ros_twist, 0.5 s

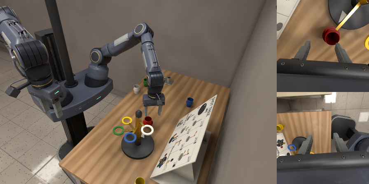R 422 -300 359, -1 0 -100, -97 -26 0, 54. L 550 147 111, 3 -2 -100, -67 -75 0, 64. Base. Camera 956 -454 816, -51 60 -61, 75 66 2

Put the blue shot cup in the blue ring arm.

right_twist: {linear: {x: 0.000, y: 0.002, z: 0.001}, angular: {x: 0.00, y: 0.00, z: 0.00}}
right_gripper: {position: 0.054}
left_twist: {linear: {x: 0.053, y: 0.234, z: 0.004}, angular: {x: -0.15, y: -0.21, z: 0.30}}
left_gripper: {position: 0.064}
cmd_vel: {linear: {x: 0.000, y: 0.000}, angular: {z: 0.000}}
